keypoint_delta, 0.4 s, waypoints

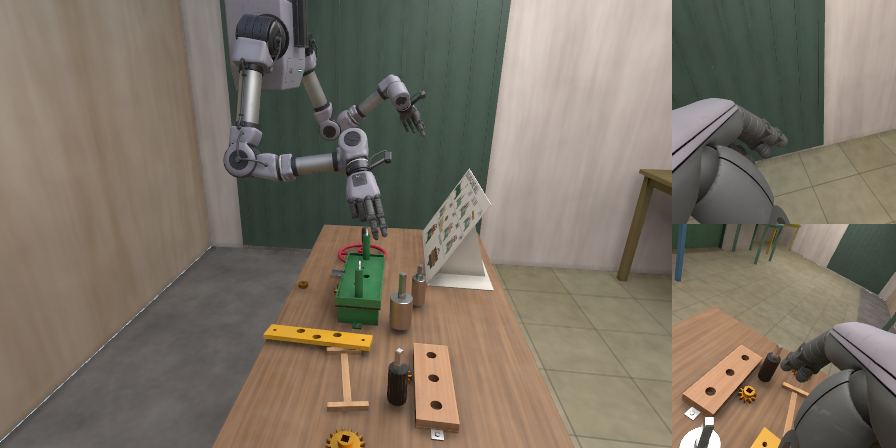R 100 358 910, 22 97 -13, -3 -12 -99, 96, tips 15 -12 123, 26 105 124, 5 106 125, -11 40 66, -27 37 60. L 360 247 1724, 50 86 3, -10 9 -99, 96, tips 15 12 123, 26 -105 124, 5 -106 125, -16 -106 122, -40 -102 103. Base. Camera 1429, 0 36 93, 100 0 0

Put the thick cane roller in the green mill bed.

R500510500t500500500r500500500l500500500 L500510500 B500500500
